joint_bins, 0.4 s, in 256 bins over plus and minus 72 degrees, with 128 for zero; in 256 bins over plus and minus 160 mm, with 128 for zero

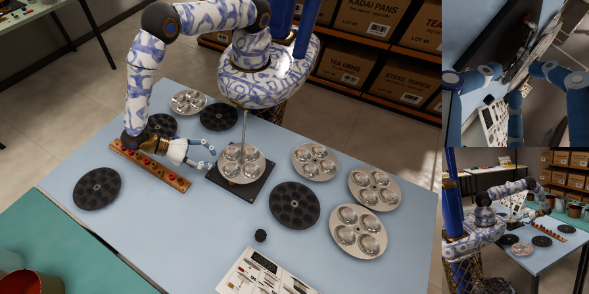R joints 20 70 9 79 33 81 -153, 462 71 853, -44 77 -46, -23 41 89, 36, tips 0 -26 147, 23 13 147, -22 13 147. Torso joints 585. Base. Camera 783 338 1515, -48 -33 -82, -53 85 -3

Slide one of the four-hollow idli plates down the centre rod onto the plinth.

128 127 128 130 128 126 128 49 128 132 128 125 126 128 132 126 128 128 128 128 128
